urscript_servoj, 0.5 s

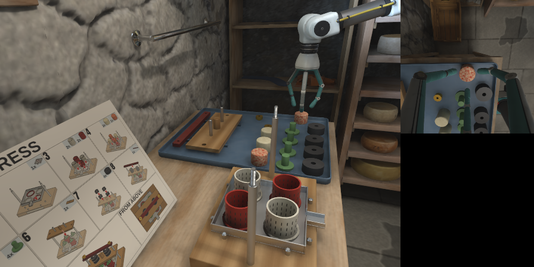R joints 84 95 -98 110 85 -75 -130, 382 -599 74, 0 0 -100, -82 57 0, 60, tips 0 -36 200, 31 18 200, -31 18 199. Torso joints 378. Base. Camera 432 450 453, 31 -85 -43, -95 -31 -6
servoj([1.4650, 1.6614, -1.7136, 1.9197, 1.4797, -1.3096, -2.2615])
rq_move(168)
set_thumb([0.000, -0.036, 0.200])
set_index([0.031, 0.018, 0.200])
set_middle([-0.031, 0.018, 0.199])
set_torso([0.378])
set_base([0.000, 0.000, 0.0000])

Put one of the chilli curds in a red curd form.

servoj([1.4426, 1.6469, -1.7356, 1.9099, 1.4643, -1.2678, -2.2526])
rq_move(167)
set_middle([-0.031, 0.019, 0.199])
